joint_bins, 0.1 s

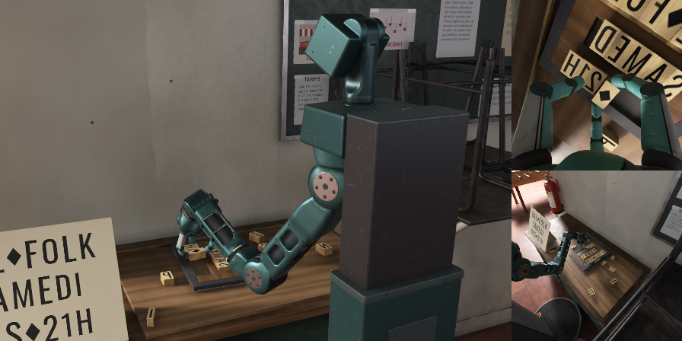R joints -24 29 97 -31 -73 -159, 618 133 72, 34 -15 -93, -93 7 -35, 51, tips 0 -31 152, 30 17 152, -31 18 152. Torso joints 541. Base. Camera -847 669 765, 86 -43 -28, -45 -89 1

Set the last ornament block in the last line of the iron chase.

128 127 127 128 129 129 62 128 128 128 128 128 128 128 128 128 128 128 128 128
